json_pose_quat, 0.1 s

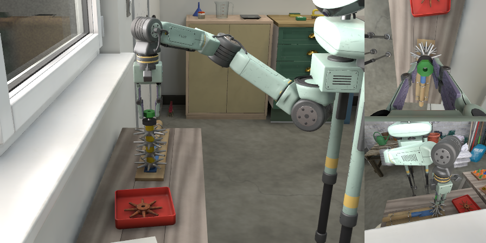R 742 154 210, 0 0 -100, 99 15 0, 34. Base. Camera 521 1411 644, 9 -93 -35, -100 -9 0
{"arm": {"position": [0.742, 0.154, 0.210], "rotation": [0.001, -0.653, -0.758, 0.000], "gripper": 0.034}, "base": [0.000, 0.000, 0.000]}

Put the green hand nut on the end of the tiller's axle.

{"arm": {"rotation": [0.001, -0.811, -0.585, 0.000], "gripper": 0.028}}
